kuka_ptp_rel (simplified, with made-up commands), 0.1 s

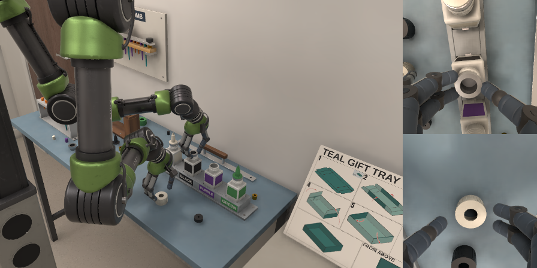R joints -37 -23 106 -30 -54 -130, 333 -86 49, 0 0 -100, -100 3 0, 56, tips 0 -37 146, 12 37 147, -12 36 147. L joints -42 13 85 -23 -66 -147, 494 -85 131, -2 7 -100, 98 -19 -3, 26, tips 0 22 145, 12 -23 147, -12 -20 146. Torso joints 816. Base. Camera -260 -781 804, 65 57 -50, 67 -74 3

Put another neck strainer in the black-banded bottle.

R: GRIP(57.0)
L: GRIP(32.1)
L: SET_index({index_x 0.0, index_y -2.3, index_z 0.1})
L: SET_middle({middle_x 0.0, middle_y -2.1, middle_z 0.0})
